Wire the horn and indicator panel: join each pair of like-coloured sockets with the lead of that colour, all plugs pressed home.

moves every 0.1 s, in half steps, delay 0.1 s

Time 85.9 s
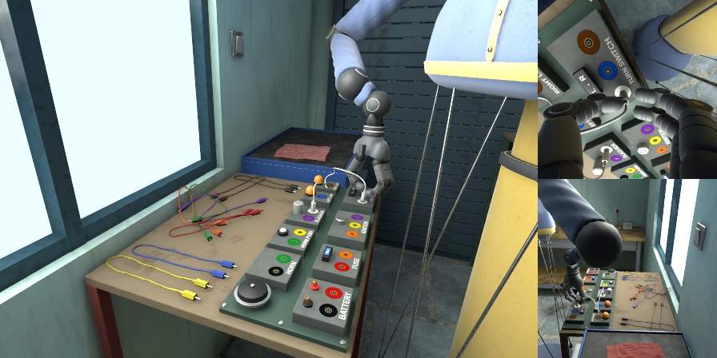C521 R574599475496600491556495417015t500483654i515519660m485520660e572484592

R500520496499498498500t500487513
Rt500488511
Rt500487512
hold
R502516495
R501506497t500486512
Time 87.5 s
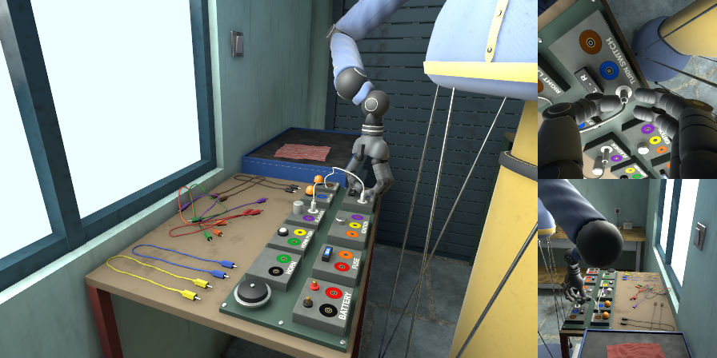C521 R574598475497600490557494418019t500479659i515519660m485520660e572483593

R500486500
R501490497
R501492497
R501492497
R501492497
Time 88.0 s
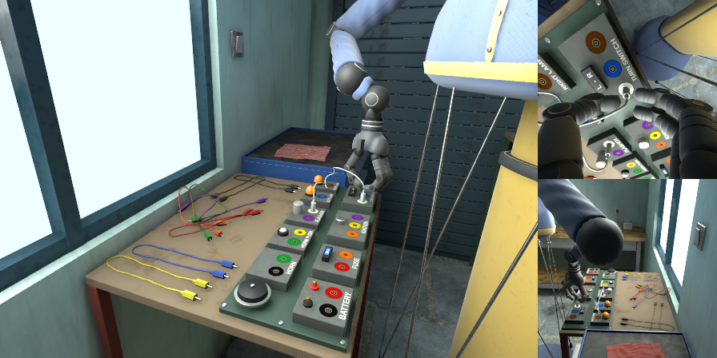C521 R573595476496599491557494418018t500479659i515519660m485520660e572481593

R501492497e495484504
R501492493e479480503
R502492490e467474500
R503492492499500498500e462466500
R500492496e465462501
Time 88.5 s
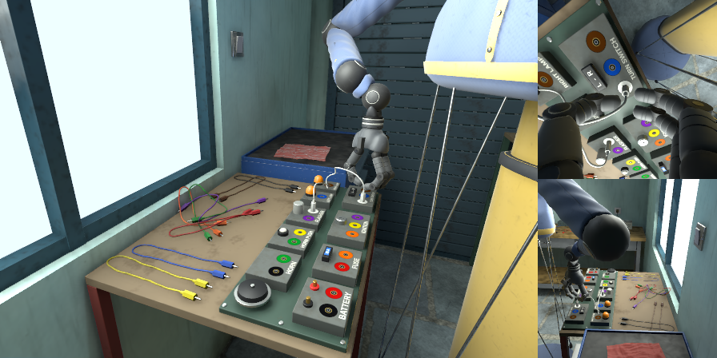C521 R573593475496599490557494418018t500479659i515519660m485520660e564477592

R500492500e468462502
R503492505e469456499
R501490506501500497500t500500499e470456503
R496484506498500492500e478452506
R496482506497500488500e481448507
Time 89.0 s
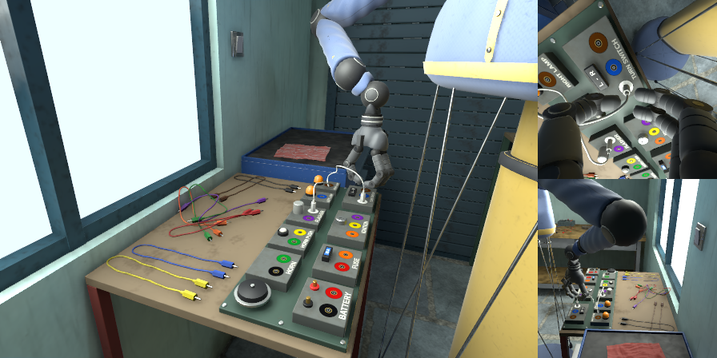C521 R573591476498599490557493418018t500479659i515519660m485520660e554467591

R496482506497500488500e494454511
R495482504497500488500e507464515
R495482504495500489500e515464513
R495482504495500489500e517466514
R495484504497500488500e519474518
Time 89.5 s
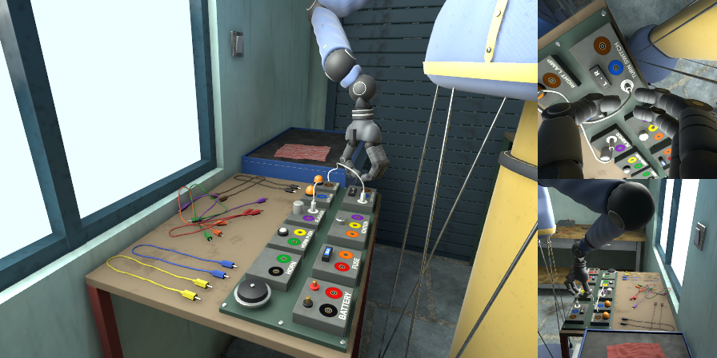C521 R571587478509599485555483419018t500479658i515519660m485520660e553458593

R487474510494500483500
R471450522489500472500
R450432530489500472500
R428428531495500485500
R414440520500498496500
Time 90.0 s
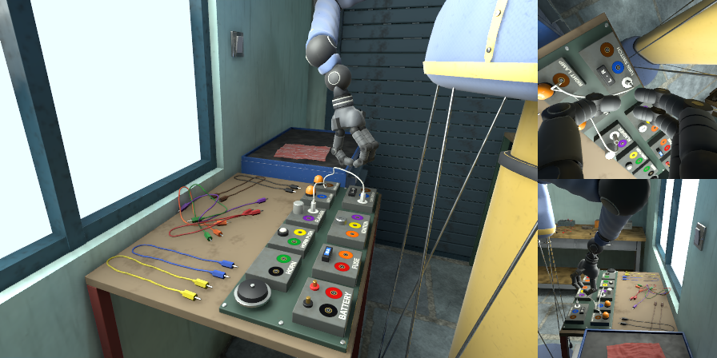C521 R563575484527594478551467421018t500479658i515519660m485520660e561446598

R412462495498494501500e471480489
R407482475498488505500e441488477
R399492467498480510500
R394498465497476512500
R394502465497476512500
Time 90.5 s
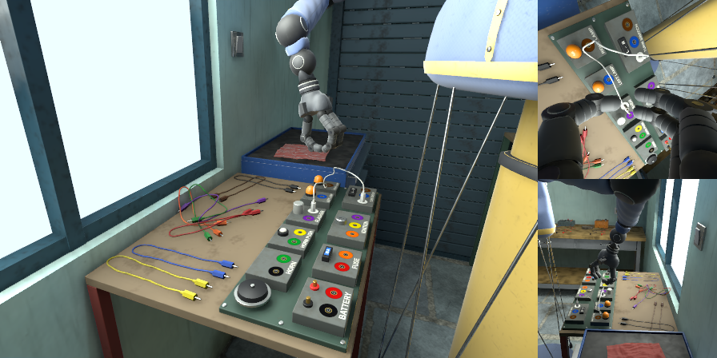C521 R536567481526594478561467428018t500479658i515519660m485520660e545443591

R394502467498476514500e430500458
R394504465500474515500e426496455
R394506465501474517500e428500450
R395508465503474516500e429500447
R395510465504474518500e434498447
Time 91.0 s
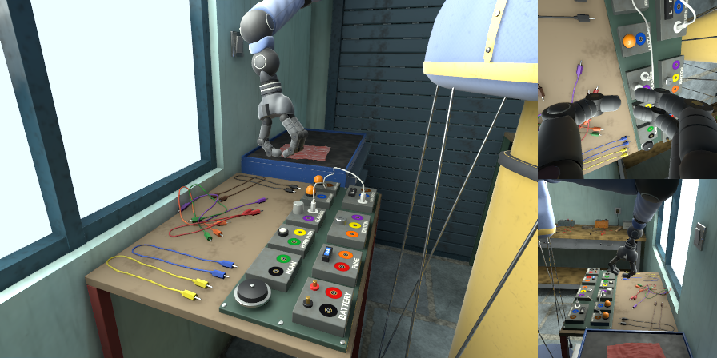C521 R506570472519597483580475446018t500479658i515519660m485520660e523443576

R397510464506474517500e434498443
R398512466508474516500e434500438
R398518466510476517500e434502434
R398522466510476517500e436504428
R401526467512476516500
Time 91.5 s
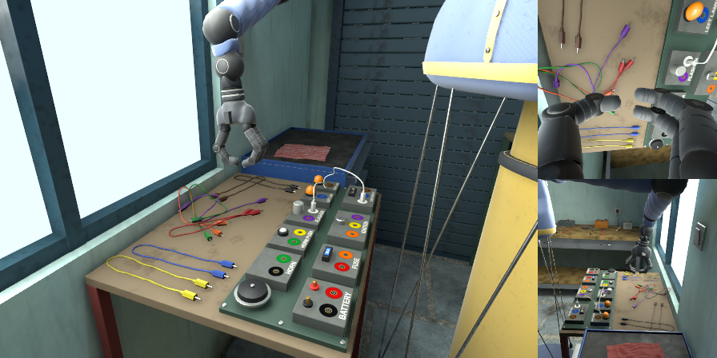C521 R476574462508599493594490467018t500479658i515519660m485520660e504443557

R410534471510480513500
R430542477507488510500
R453540484503494507500
R481524493
R497510497
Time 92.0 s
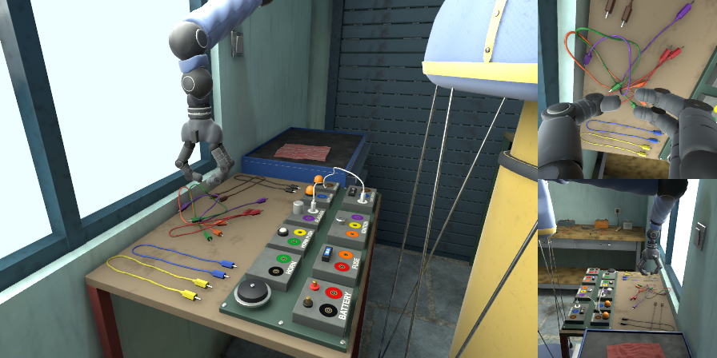C521 R456584456501600500598499479018t500479658i515519660m485520660e495447544

hold
R504500498
R504500498
hold
hold
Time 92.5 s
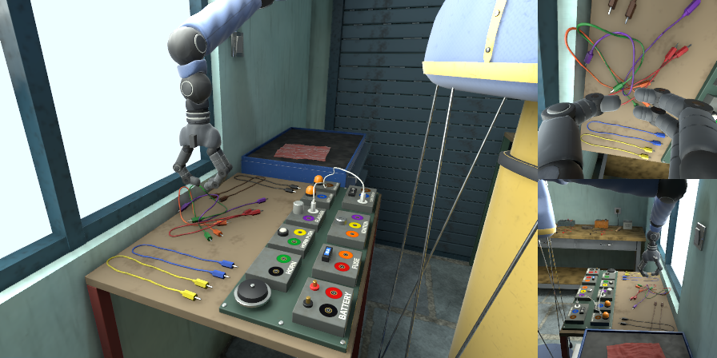C521 R455586456500600500598500479018t500479658i515519660m485520660e494448544

hold
hold
hold
R503496501
hold
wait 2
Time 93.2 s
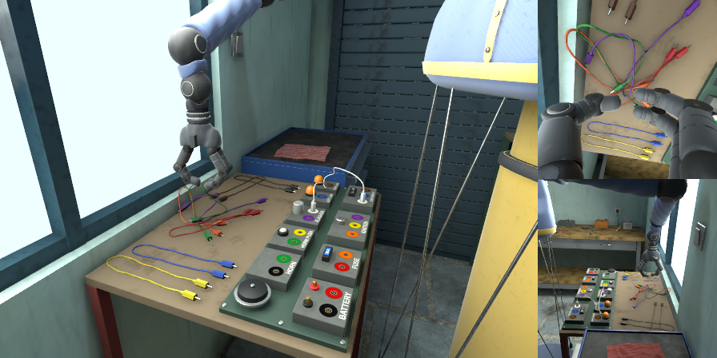C521 R455586456500600499598500479018t500479658i515519660m485520660e495448544

R505494502
R508496507
R513516514503498501500e506506508
R516540521e507520506
R516556519500498500500e510530507
R512558516500498500500e509532505
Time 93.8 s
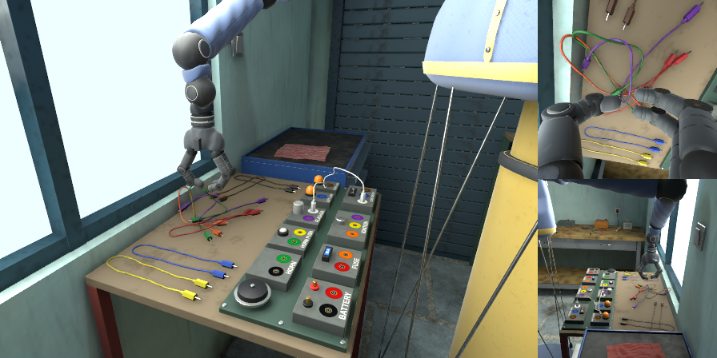C521 R458590460500600501598500480018t500479658i515519660m485520660e496450545

R506536508e504524500
R504514500e503512501
R504502498e500502500
R504500498
hold
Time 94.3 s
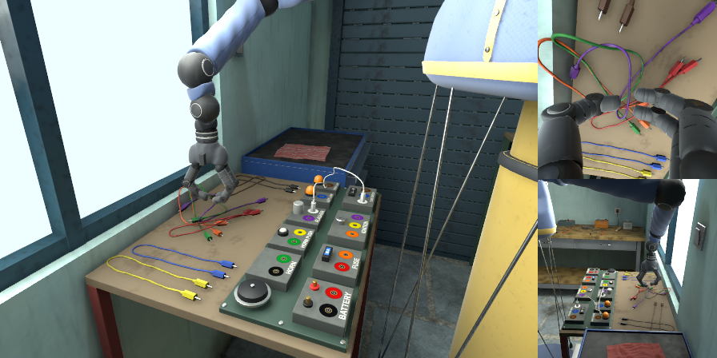C521 R459599462500600501598500481018t500479658i515519660m485520660e497454545

hold
R502498499
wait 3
R504512498
R504526498498498501500
R504528498
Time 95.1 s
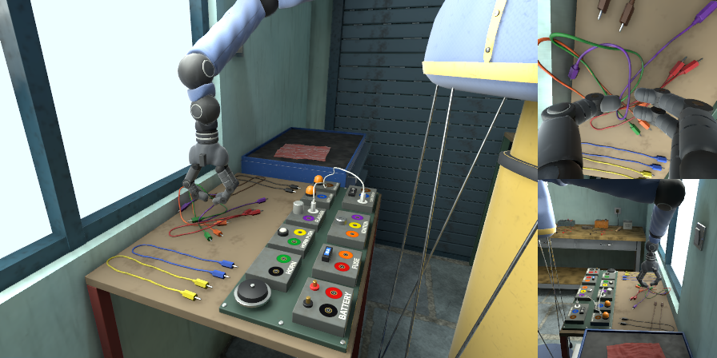C521 R459602462500600500598500481018t500479658i515519660m485520660e497456545

R502522499
R501512497
R502506499
hold
R504498498
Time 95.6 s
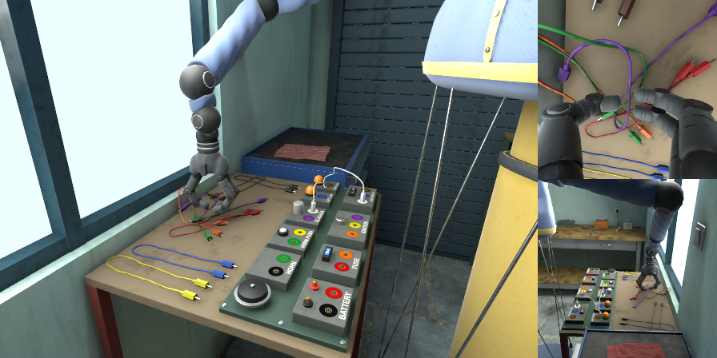C521 R459607462500600500598500482018t500479658i515519660m485520660e497459544

hold
hold
Rt500504500i500496500m500495499
Ri500495500
Rt500504501i500495500m500495500
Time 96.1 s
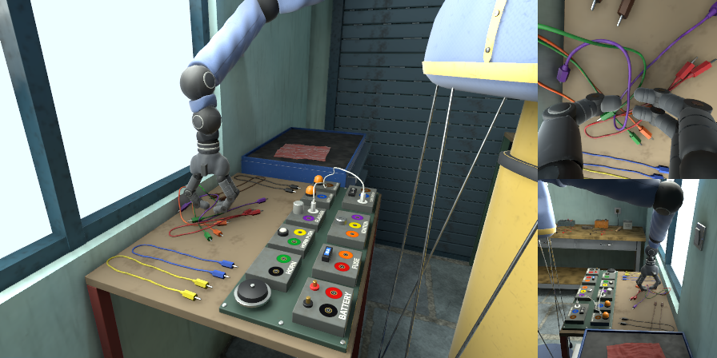C521 R459607462500600500598500482012t500482658i515517660m485517660e497459544

Rt500503500i500495500m500495500
Rt500503500i500495500m500495500
Rt500504500i500495500m500495500
Rt500504500i500495500m500495500
Rt500504500i500495500m500495500
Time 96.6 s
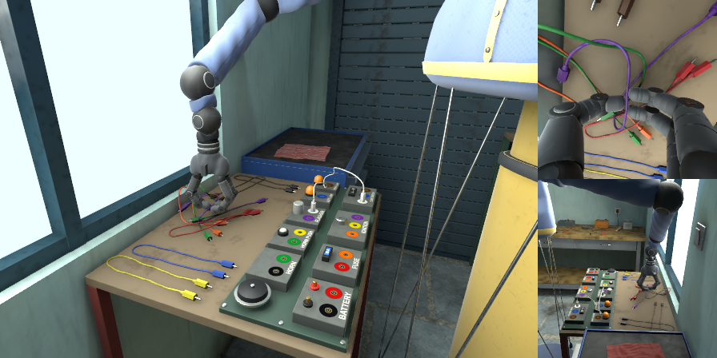C521 R459607462500600500598500482000t500487659i515510660m485510660e497459544

Rt500504500i500495500m500495500
Rt500505500i500495500m500495500
Rt500500499i500499499m500499499
Rt500509494i500492495m500492495
Rt500517488i500485491m500486491
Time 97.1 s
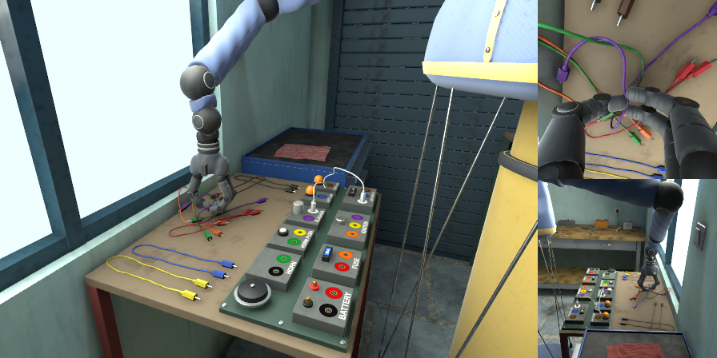C521 R459607462500600500598500482000t500489659i515507660m485506660e497459544

Rt500522484i500481488m500482488
Rt500520486m500484490
hold
Rt500515490i500486492
hold
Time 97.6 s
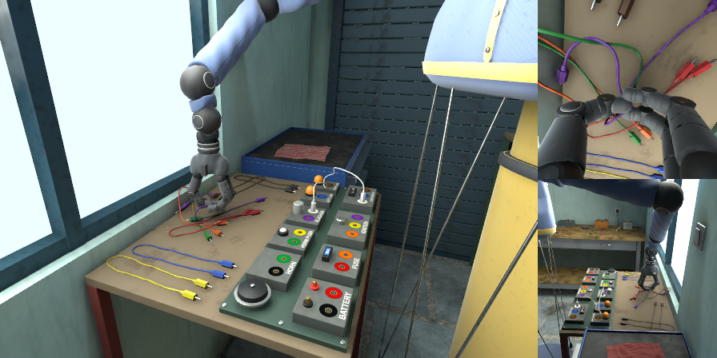C521 R459607462500600500598500482000t500495655i515502658m485502657e497459544

hold
Ri500486491
hold
hold
hold
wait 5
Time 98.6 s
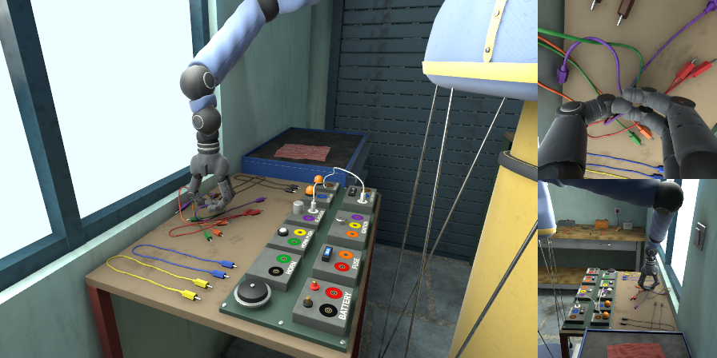C521 R459607462500600500598500482000t500495655i515501658m485502658e497459544

hold
hold
R504494498
R507490497
R509486496
R514484496
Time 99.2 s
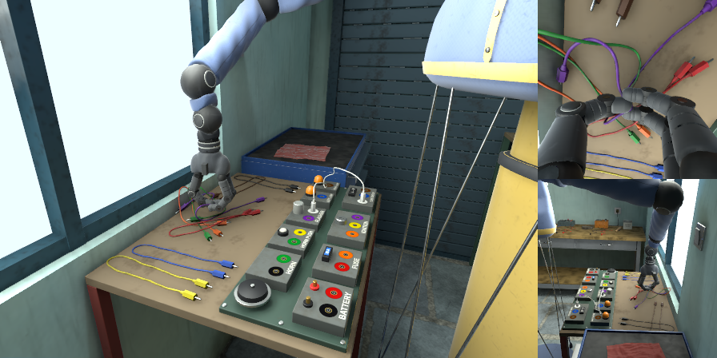C521 R460606462500600500598500482000t500495655i515501658m485502658e497458545

R520480495
R525476493
R530474493
R535474495
R540476495
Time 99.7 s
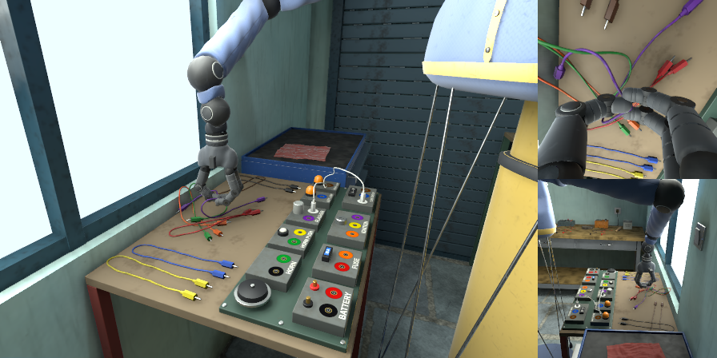C521 R467600461499600500598500482000t500495655i515501658m485502658e499456548

R540478495e505488511
R540480495
R539482498
R534486497
R528488498
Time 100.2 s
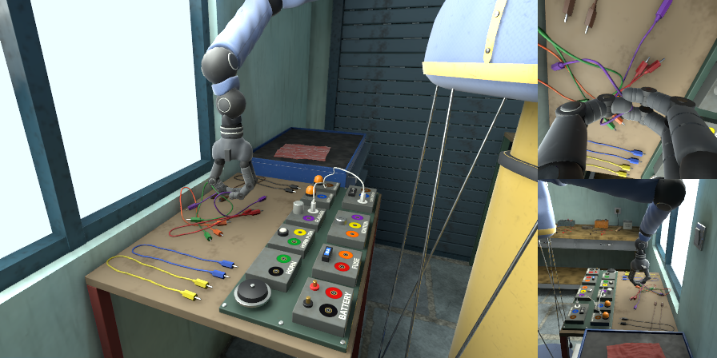C521 R477595460499600500598501482000t500495655i515501658m485502658e501454551

R522490499
R516492497
R510494498
R505496497
hold
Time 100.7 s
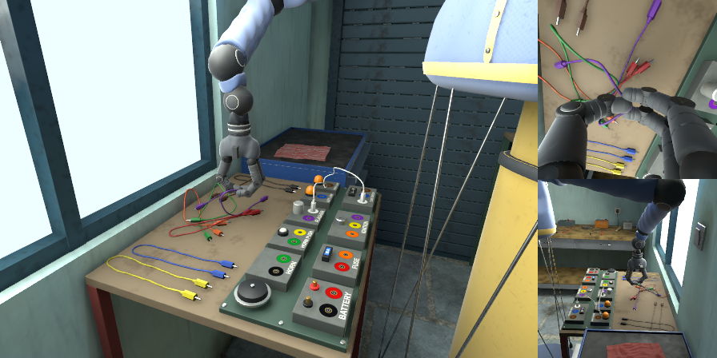C521 R481594460500600500598500482000t500495655i515501658m485502658e502453552

hold
Rm500486491
hold
hold
hold
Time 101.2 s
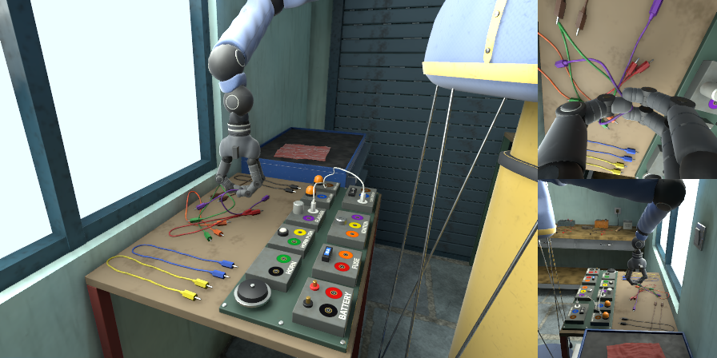C521 R481594460500600500598500482000t500495655i515501658m485502658e501454552

hold
hold
hold
R505494497
R510490498
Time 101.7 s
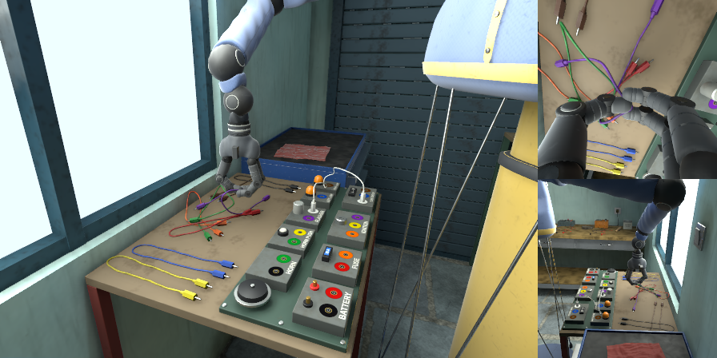C521 R481594460500600500598500482000t500495655i515501658m485502658e502453552

R514488496
R517484494
R521480493
R525476493
R531472490
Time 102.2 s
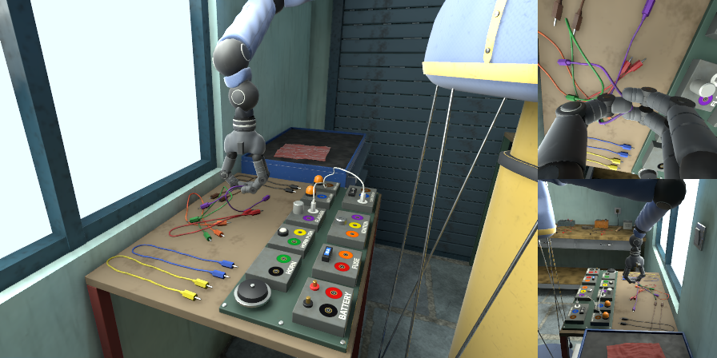C521 R486589459499600500598500482000t500495655i515501658m485502658e502452554

R532472488
R535472486
R536474483e496488495
R535476481
R534478482
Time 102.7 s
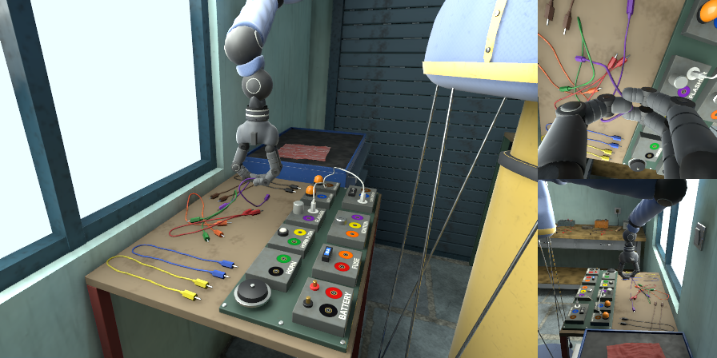C521 R495583455499600499598501482000t500495655i515501658m485502658e501449553

R529482487
R524484489
R519488489
R514490491
R508494494
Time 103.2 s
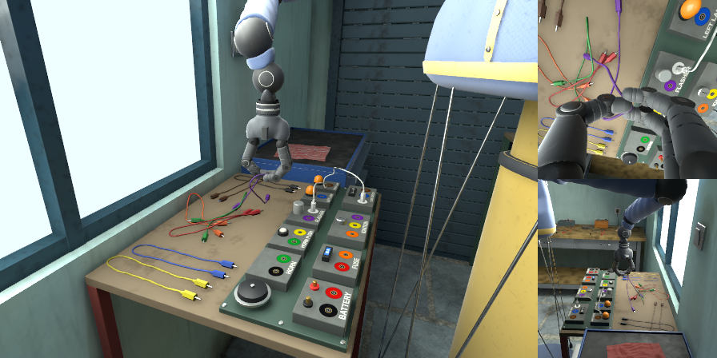C521 R500579453499600499598500482000t500495655i515501658m485502658e500449551

R506496495
R505496497
hold
hold
hold
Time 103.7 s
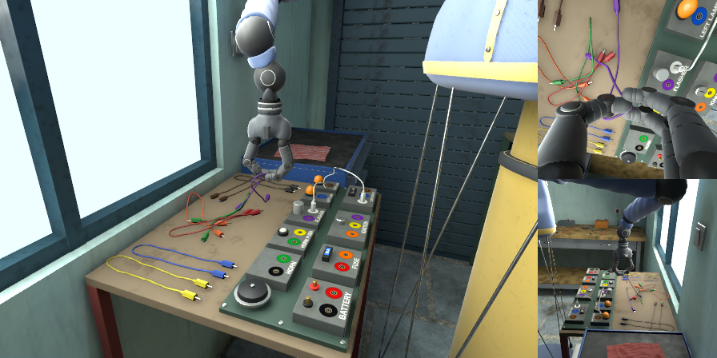C521 R501579452500600500598500482000t500495655i515501658m485502658e500449551

R504494498
R505492497
R508488498
R510484498
R512482497
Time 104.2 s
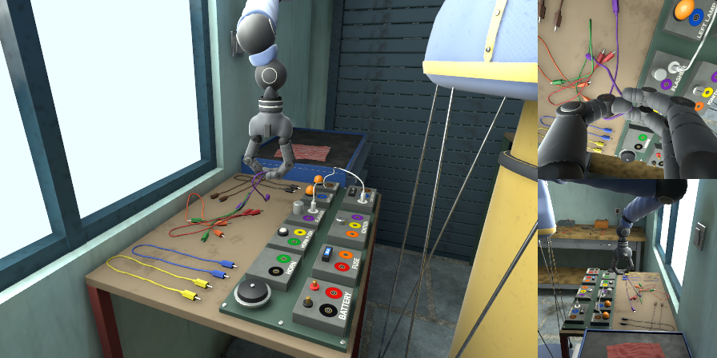C521 R502577452500600499598500482000t500495655i515501658m485502658e500448551

R514480496
R516474497
R516470497
R516470497502500499500
R518472496e499482503
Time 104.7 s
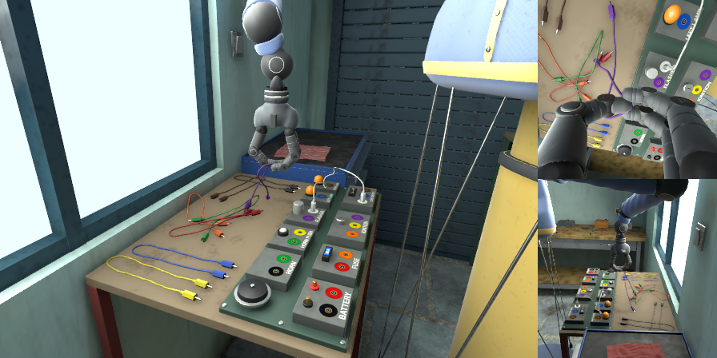C521 R506570452500600500598500482000t500495655i515501658m485502658e500445552

R515476495e500482504
R512480497
R510484498
R508488498
R505492497
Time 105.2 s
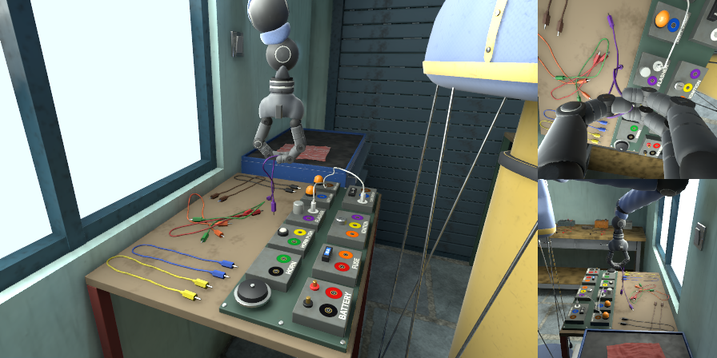C521 R508566452500600500598500482000t500495655i515501658m485502658e499441551

R504494498
hold
hold
R503496497
hold
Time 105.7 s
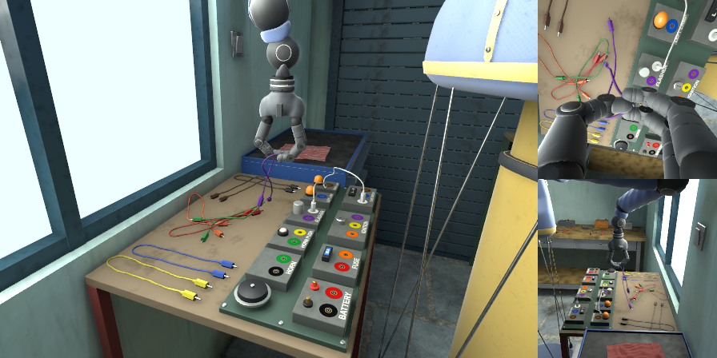C521 R509565452500600500598500482000t500495655i515501658m485502658e499441551

hold
hold
hold
hold
hold
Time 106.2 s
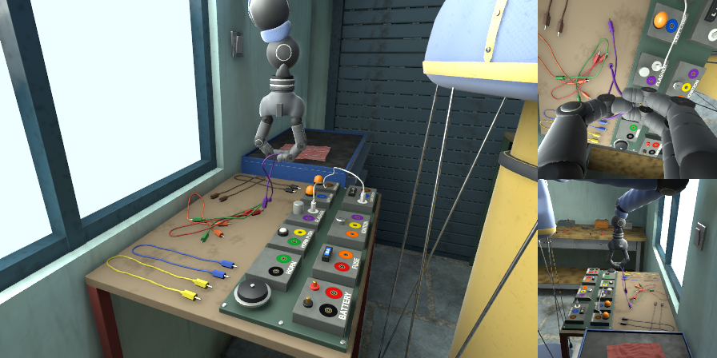C521 R509565452500600500598500482000t500495655i515501658m485502658e499441551

hold
hold
hold
hold
hold
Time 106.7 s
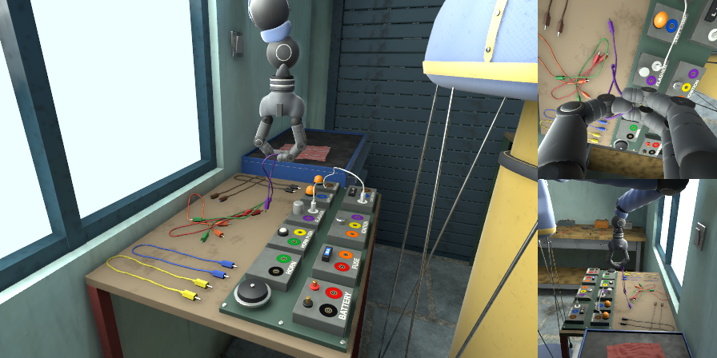C521 R509565452500600500598500482000t500495655i515501658m485502658e499441551

hold
hold
hold
hold
hold
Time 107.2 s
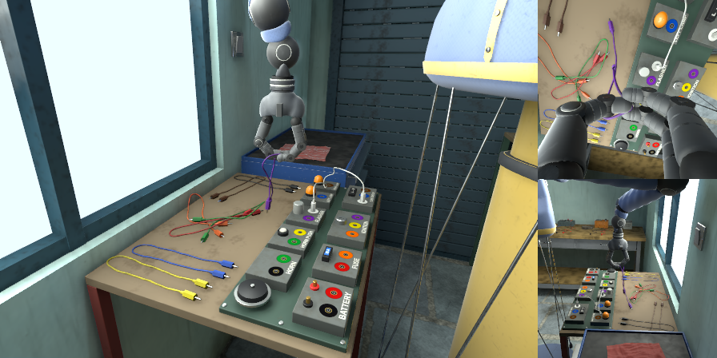C521 R509565452500600500598500482000t500495655i515501658m485502658e499441551

hold
hold
hold
R504496500
R505496502
R507490510
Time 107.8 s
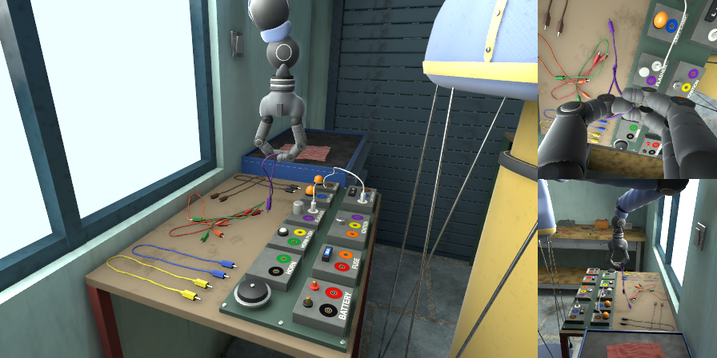C521 R509565452500600500598500482000t500495655i515501658m485502658e499441552

R511482519500502500500
R516476530500506500500
R518478538500510500500
R520486544500512500500
R519498546501512502500
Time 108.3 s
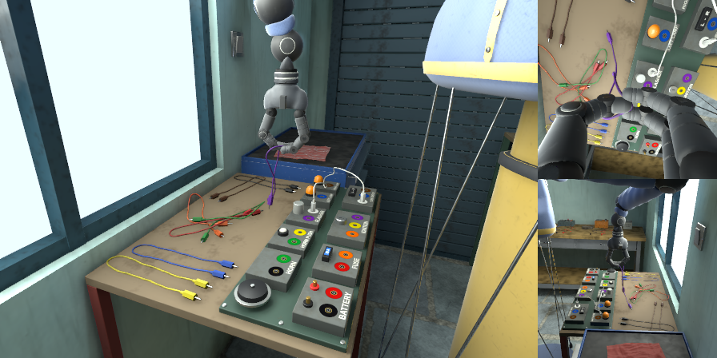C521 R512561460500600500597500476000t500495655i515501658m485502658e508438563

R516514543501512502500e548502551
R512526536502512499500e540510543
R505536520502510499500e523520522
R498540501500510500500
R489540481500512500500
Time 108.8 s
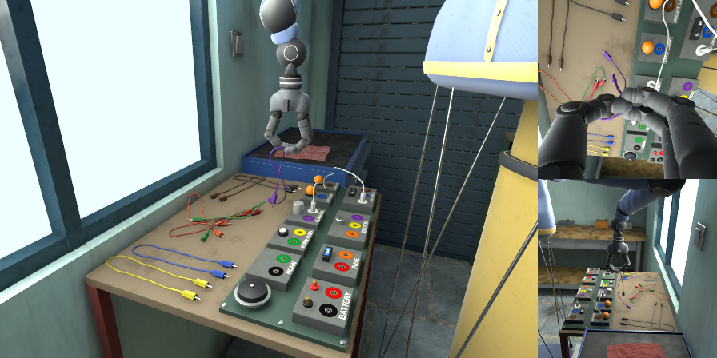C521 R514568470500600500594500466000t500495655i515501658m485502658e515442569

R481538469500512500500
R476534463500512500500
R474532459501512502500
R477534460501512502500
R476534463498512501500
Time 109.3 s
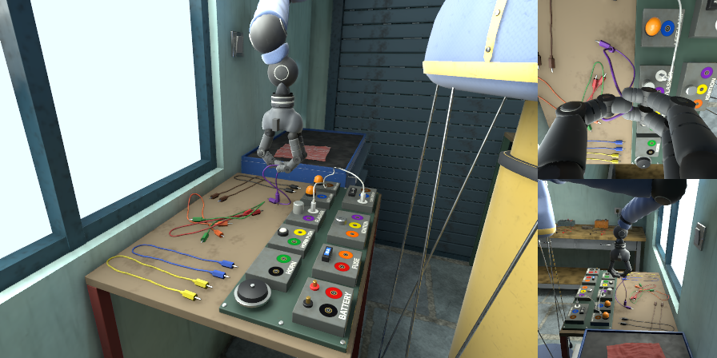C521 R508579461500600500589500455000t500495655i515501658m485502658e506450558

R476536463498512501500e479522468
R477540464501512502500
R477540464501510502500
R479540468498510501500
R479544470498510501500
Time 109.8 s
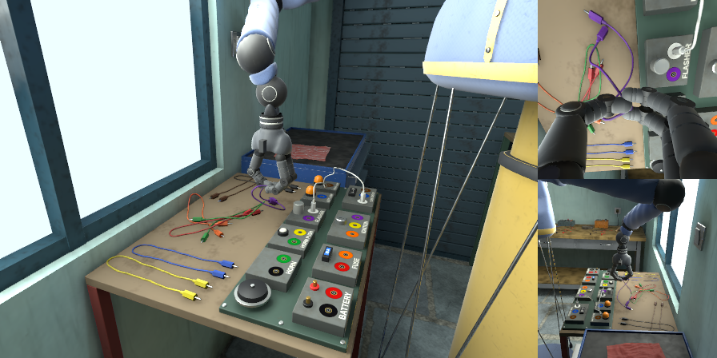C521 R501590451500600500584500446000t500495655i515501658m485502658e499458547

R478546473501508502500
R477548475
R475546479e492526477
R476542482498500501500e496524482
R478536486e499520487
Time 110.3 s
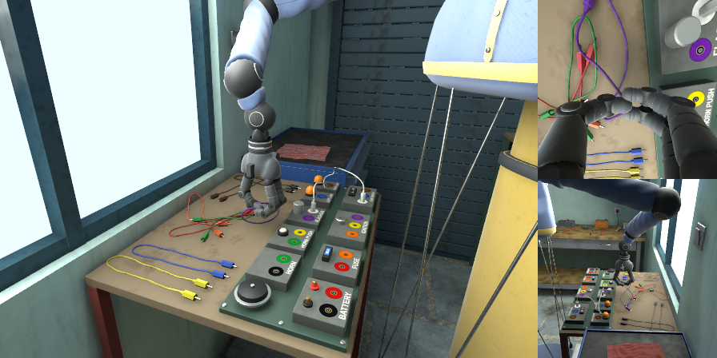C521 R494604444500600500581500442000t500495655i515501658m485502658e495466539

R485526491e500516491
R490516493e500510496
R497508497
hold
hold
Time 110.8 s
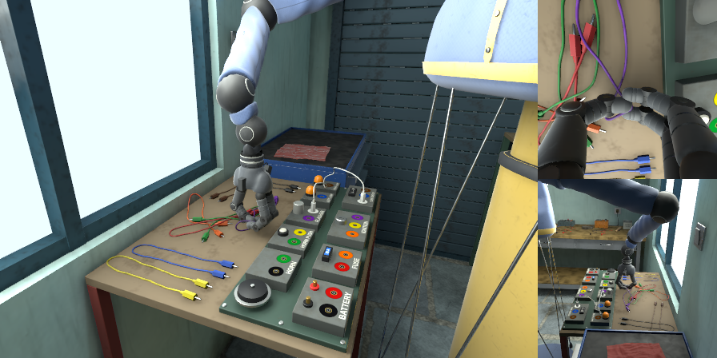C521 R490610443500600500581500442000t500495655i515501658m485502658e495468537

hold
R501496497t500513491i500488492m500488492
R501494497t500501498i500501498m500501498
Rt500482503i500519502m500519502
R502494499t500475505i500526502m500526502
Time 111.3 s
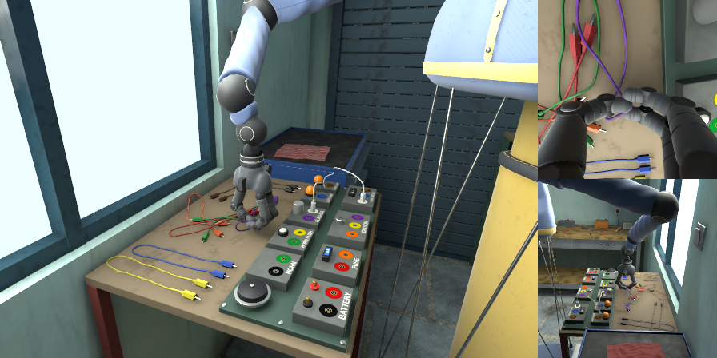C521 R490610443500600500581500442000t500495654i515503657m485503657e495468537

R502494499t500471507i500529503m500525503
R504494498t500484503i500517501m500515501
R504494498t500494501i500506500
R502494499
R502492499t500502499
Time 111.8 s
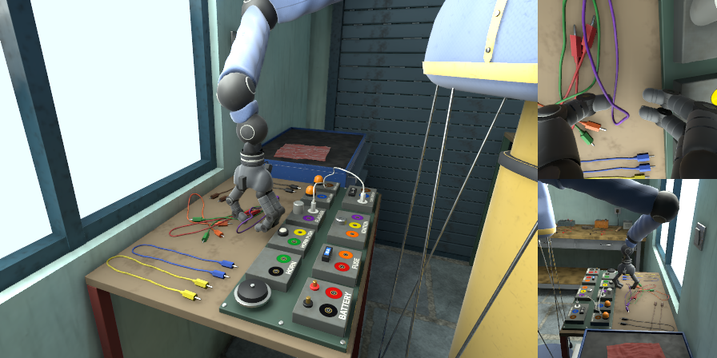C521 R490609443500600500581500442042t500466660i515532660m485530660e495468537

R502490499
R502488499t500501499
R502486499
R503478497
R503468497
